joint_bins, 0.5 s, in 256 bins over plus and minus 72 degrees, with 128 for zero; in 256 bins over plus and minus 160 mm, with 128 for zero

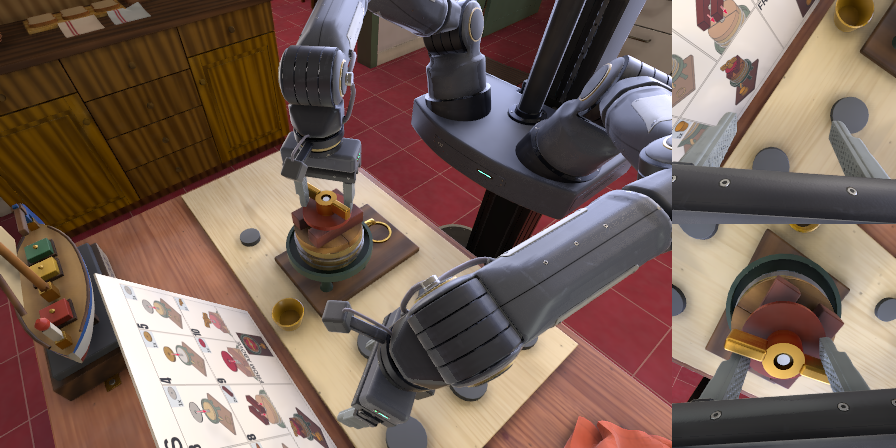R joints -14 64 32 52 135 -86 3, 576 25 198, -3 -2 -100, 65 -76 0, 66. L joints 27 66 51 41 132 -74 -56, 693 280 143, 19 -32 -93, -85 -52 0, 88. Torso joints 556. Camera 807 416 640, -36 -57 -74, -82 57 -4

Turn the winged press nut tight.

128 128 126 128 130 129 143 151 128 128 128 128 128 128 128 204 128
